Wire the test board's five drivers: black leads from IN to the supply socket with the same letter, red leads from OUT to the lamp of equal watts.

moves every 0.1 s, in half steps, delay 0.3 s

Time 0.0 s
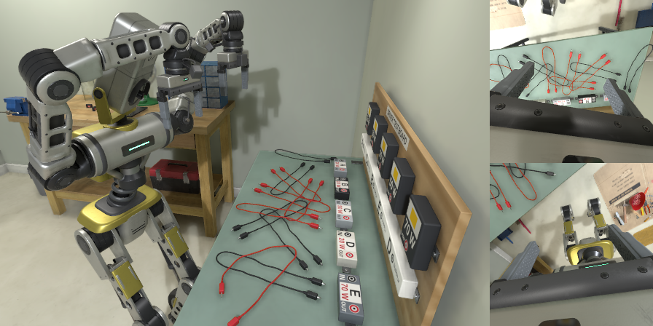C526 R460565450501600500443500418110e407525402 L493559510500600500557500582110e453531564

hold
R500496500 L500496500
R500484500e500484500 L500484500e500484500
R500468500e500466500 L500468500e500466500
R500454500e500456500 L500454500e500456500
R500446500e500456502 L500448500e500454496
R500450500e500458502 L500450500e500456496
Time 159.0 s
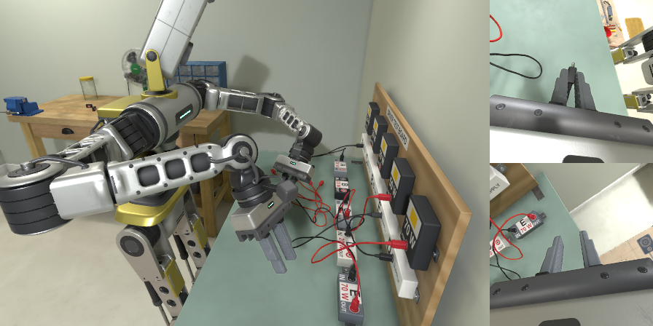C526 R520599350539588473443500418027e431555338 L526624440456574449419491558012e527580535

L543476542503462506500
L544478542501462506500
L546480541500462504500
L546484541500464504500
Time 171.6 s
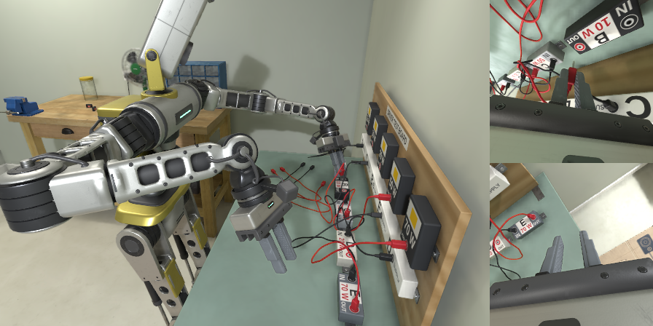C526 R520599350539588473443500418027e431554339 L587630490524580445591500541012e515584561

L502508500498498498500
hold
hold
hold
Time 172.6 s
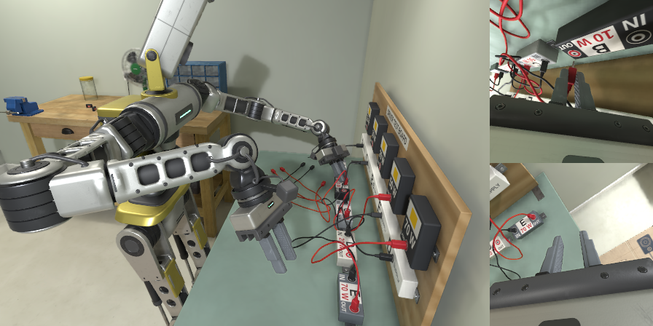C526 R520599350539588473443500418027e431554339 L591638488532569435590500544012e512591561

L500512502
L500520500
L500530500
L500530500
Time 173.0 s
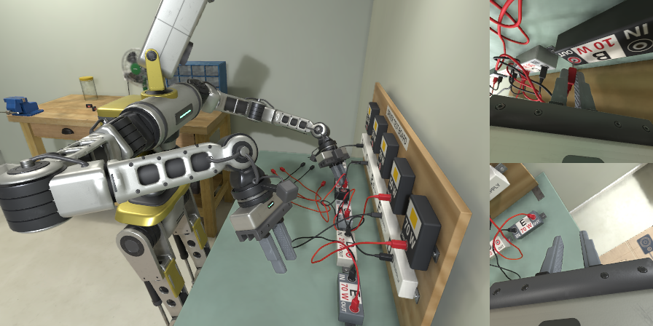C526 R520599350539588473443500418027e431554339 L590641488532570436590500544012e512592560

L500530500
L500536500
L500544500
hold
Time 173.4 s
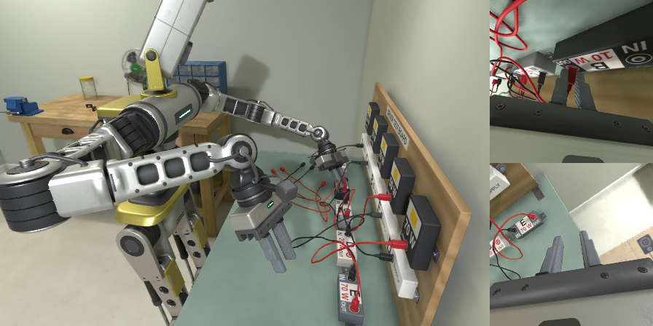C526 R519599350539588473443500418027e431554339 L590644488532569435590500544012e512593560

L498542500
L498522500
L498500500
L500496498
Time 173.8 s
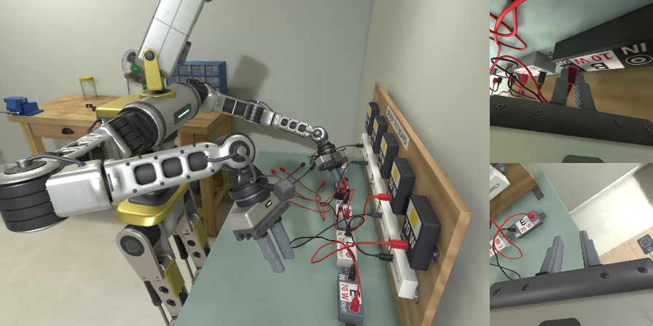C526 R519599350539588473443500418027e431554339 L591644488533568434590500544012e512594560

hold
hold
L498496500
hold
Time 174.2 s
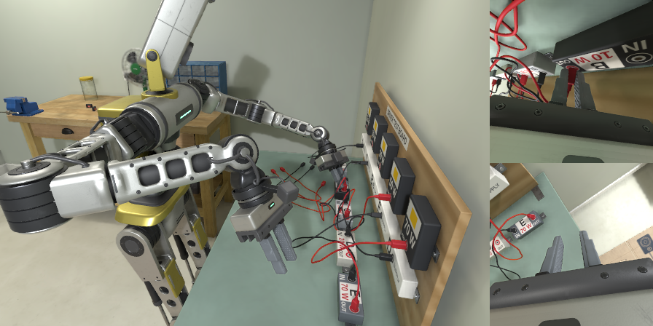C526 R520600350539588473443500418027e431554339 L591644488532570436590500544012e512593560

L498496500500500500504
L498500500
L498504500500500500512
L498506500
L498500504
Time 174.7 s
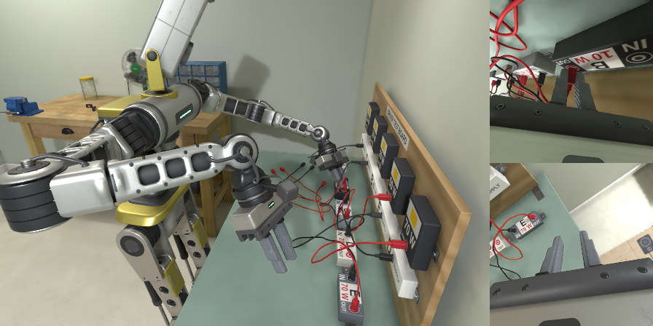C526 R520599350539588473443500418027e431554339 L591644488532570437590500545012e512593560

L490474521
L480448538500502502500
L478446540509508505500
L481458534519514508503
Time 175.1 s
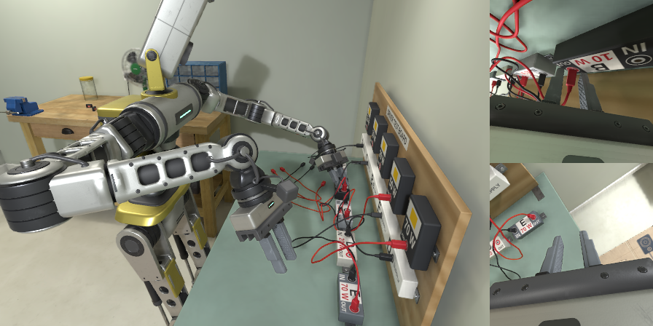C526 R520599350539588473443500418027e431554339 L590644489532571437590500544024e512593560

L487472526527518511500
L488478519529520511500
L489480515529520511500
L489482515531520509500
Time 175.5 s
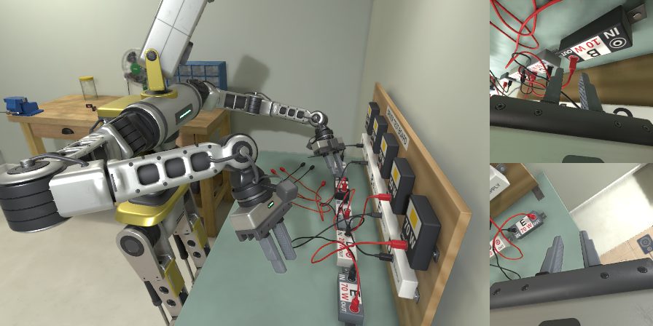C526 R520599350539588473443500418027e431554339 L586633497524577442592500538027e510586566

L489482515531522509500
L489480515531520507500
L489480513533520505500
L489480511533520505500
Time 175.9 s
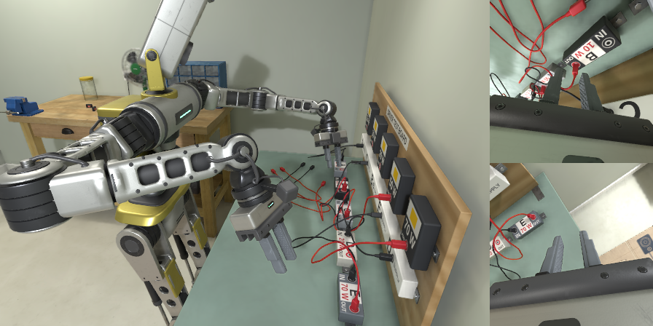C526 R520599350539588473443500418027e431554339 L583629501510590458597500523027e515581562

L489480507533520505500
L484482504532520503500
L480490502532520501500
L480500502532522499500
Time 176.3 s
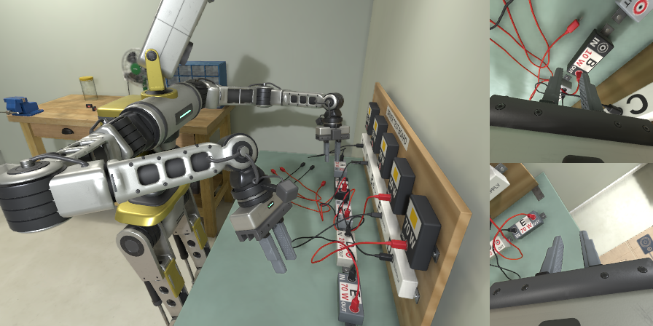C526 R520599350539588473443500418027e431554339 L581625504502598481600500508027e520575556

L482512500532522499500
L486520499530520497500
L490524501530520495500
L492526501532520495500
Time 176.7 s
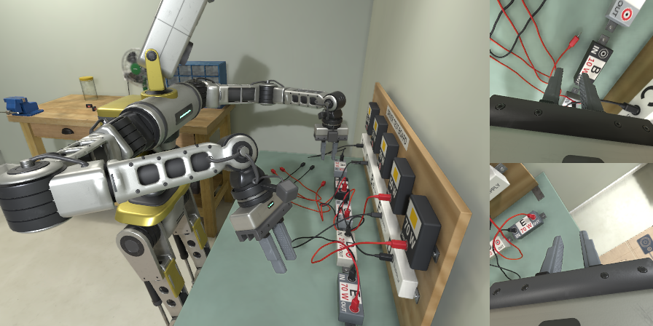C526 R520599350539588473443500418027e431554339 L576624504501600508599500490027e524571550

L494526503532520495500
L494526501531520493500
L496526502531520491500
L498526502529520489500
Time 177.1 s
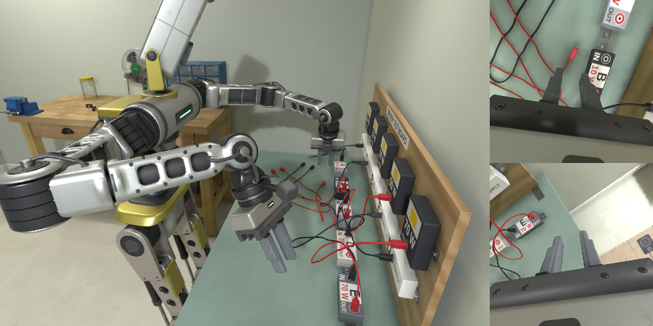C526 R520599350539588473443500418027e431554339 L575629504508595531597500474027e526572544

L498526502529520487500
L500526504529520487500
L500528502525518489500e504506479
L502526502519514490500
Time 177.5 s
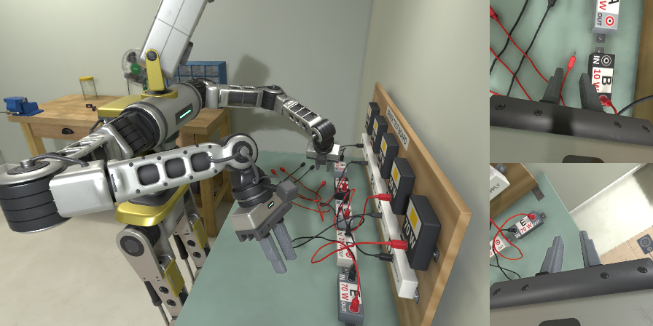C526 R520599350539588473443500418027e431554339 L574634505520586547592500462027e527574541

L502516502511508493500
hold
hold
hold
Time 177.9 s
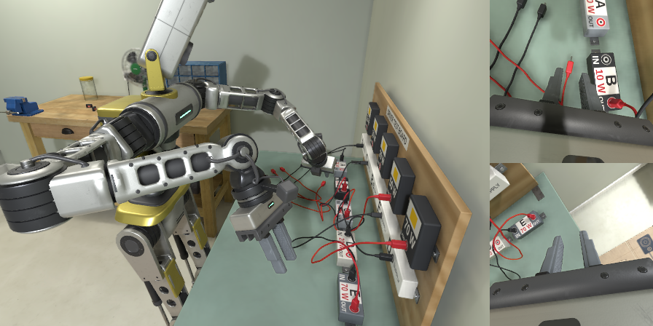C526 R520599350539588473443500418027e431554339 L574640505533574558587500451027e528576536

L510526519
L520552536
L518556534
L510544519
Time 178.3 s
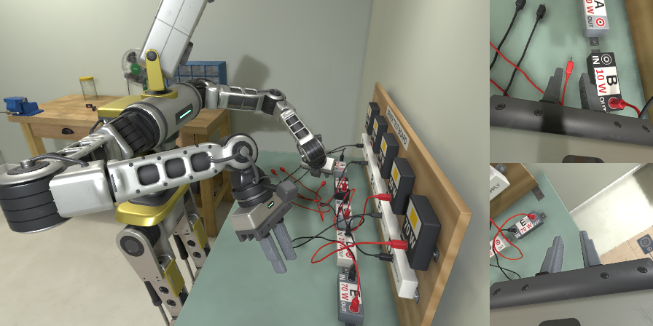C526 R520599350539588473443500418027e431554339 L575641506534574558587500450027e528576536

L505530508
L502516502
L500508500
hold
